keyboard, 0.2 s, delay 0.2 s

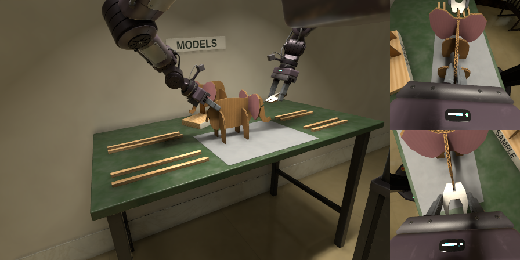R 338 212 922, -34 94 -7, -25 -2 97, 58. L 72 220 839, 74 64 22, 29 0 -96, 6. Base. Camera 363, -2 35 94, 100 7 0

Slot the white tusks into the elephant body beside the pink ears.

R> a2 s1 x14 L> x6
